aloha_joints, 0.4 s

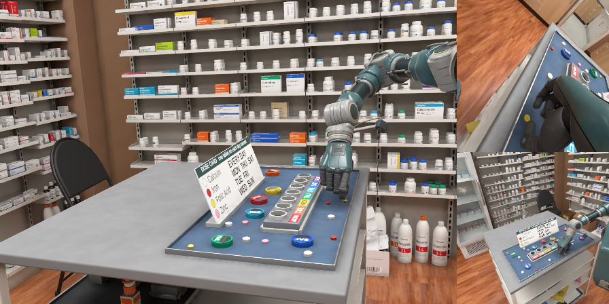R joints 63 89 -89 136 85 -38 -24, 325 -188 15, 0 -1 -100, 42 91 -1, 12, tips 17 28 106, 17 66 108, 6 43 74, -10 40 66, -22 39 60. Torso joints 705. Base. Camera 701 883 379, -9 -97 -21, -99 10 -5
[1.106, 1.547, -1.553, 2.368, 1.489, -0.671, -0.423, 0.12, 0.017, 0.028, 0.106, 0.017, 0.066, 0.108, 0.006, 0.043, 0.074, -0.010, 0.040, 0.066, -0.022, 0.039, 0.060, 0.705, 0.000, 0.000, 0.000]

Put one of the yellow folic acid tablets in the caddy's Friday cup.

[1.068, 1.527, -1.578, 2.341, 1.445, -0.627, -0.426, 0.12, 0.017, 0.028, 0.107, 0.017, 0.066, 0.108, 0.006, 0.043, 0.073, -0.010, 0.040, 0.066, -0.021, 0.040, 0.059, 0.705, 0.000, 0.000, 0.000]
